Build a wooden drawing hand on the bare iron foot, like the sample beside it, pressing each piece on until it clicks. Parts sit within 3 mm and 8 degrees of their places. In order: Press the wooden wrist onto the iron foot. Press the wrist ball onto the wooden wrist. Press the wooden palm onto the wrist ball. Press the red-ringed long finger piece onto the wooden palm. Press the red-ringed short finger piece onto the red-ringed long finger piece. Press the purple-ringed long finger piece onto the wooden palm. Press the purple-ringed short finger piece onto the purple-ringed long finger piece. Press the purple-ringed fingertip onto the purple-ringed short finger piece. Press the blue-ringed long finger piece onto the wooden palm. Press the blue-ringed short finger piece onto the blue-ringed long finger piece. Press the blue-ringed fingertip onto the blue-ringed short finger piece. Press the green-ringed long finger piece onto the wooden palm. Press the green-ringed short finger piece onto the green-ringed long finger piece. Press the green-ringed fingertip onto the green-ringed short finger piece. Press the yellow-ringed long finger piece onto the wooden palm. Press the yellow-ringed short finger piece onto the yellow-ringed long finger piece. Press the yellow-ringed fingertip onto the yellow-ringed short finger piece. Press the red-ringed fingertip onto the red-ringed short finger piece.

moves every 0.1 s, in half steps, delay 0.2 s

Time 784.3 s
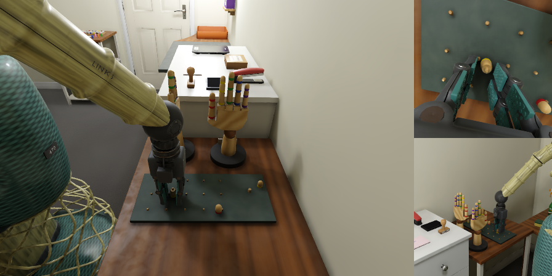C536 R477619346500600500600500496029e415475291

hold
hold
hold
hold
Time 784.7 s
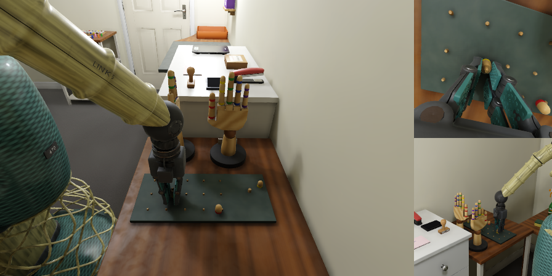C536 R477619346500600500600500497015e415475291

R498486501
R499470504
R499444513
R498424523e458480489
R496406540e455476495
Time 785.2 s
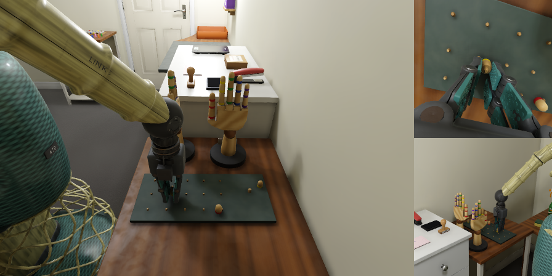C536 R477615347500600500600500497015e411473291

R496398555e456474508
R495394566e459474517
R493394568e464478520
R495396566e468480521
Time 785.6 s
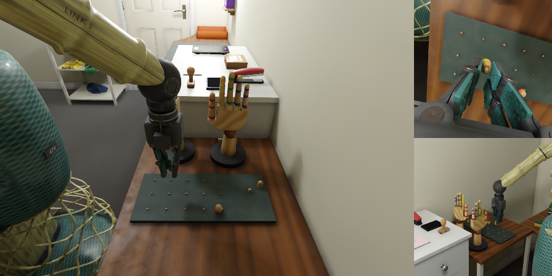C536 R477598354500600500600500497015e403469291

R495396566e471480524
R495396568e474482528
R495398568e477484531
R497416565e485488535
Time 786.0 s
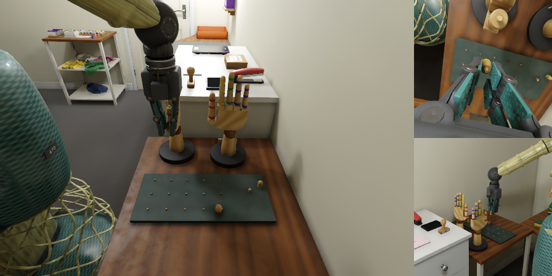C536 R475572370500600499600500497015e394463297

R498440561e495490536
R499470550e502494531
R501492535e506498523
R503502518502502499500
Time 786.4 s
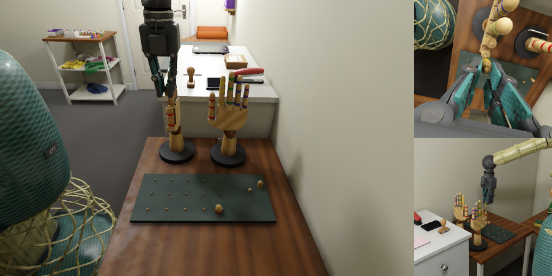C536 R474556384500600499600500497015e392460305

hold
hold
hold
hold
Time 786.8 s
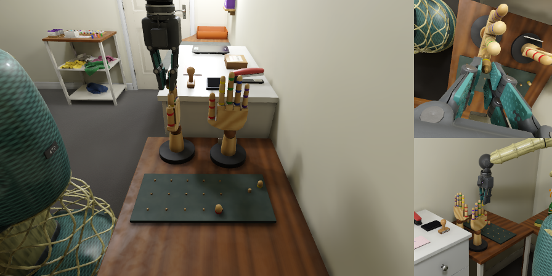C536 R474556387500600500600500496015e393461306

hold
R499500502
R500502506
R500504508
R500506508
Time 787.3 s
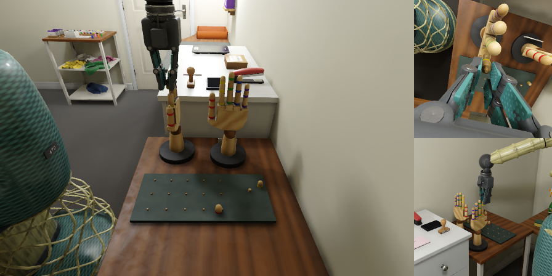C536 R474556388500600500600500496015e393460307

R500506506
R501508504
R501512502
R500512500
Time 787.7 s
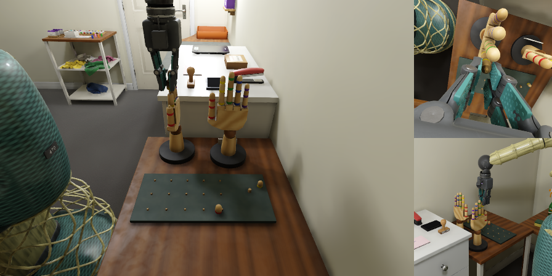C536 R474557389500600500600500496015e393461308

R500510500
R500510500
R500512500
R500512500
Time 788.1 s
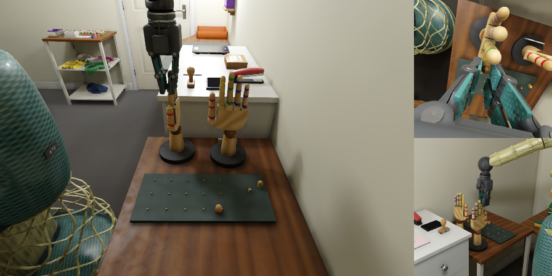C536 R474559389500600500600500496015e394461309

R500514500
R501518502e510504499
R501524502
R502500499500500500500
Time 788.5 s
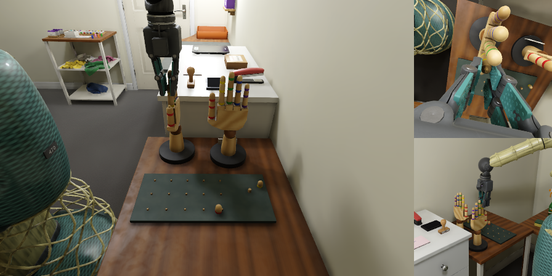C536 R474560389501600501600499496015e394461308

R501498502498500501500
hold
hold
R500500500
